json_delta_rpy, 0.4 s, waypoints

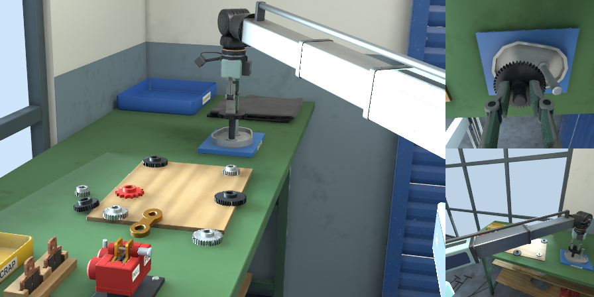R 638 -732 934, 0 -1 -100, 0 -100 1, 28. Base. Camera 283 982 1350, 21 -93 -29, -97 -22 2

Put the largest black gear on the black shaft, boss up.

{"arm": {"position": {"x": 0.9, "y": -0.4, "z": -58.1}, "rotation": {"roll": -0.1, "pitch": -0.1, "yaw": 0.0}, "grip": 0.19}, "base": {"forward": -0.2, "left": 0.0, "turn_left": 0.0}}
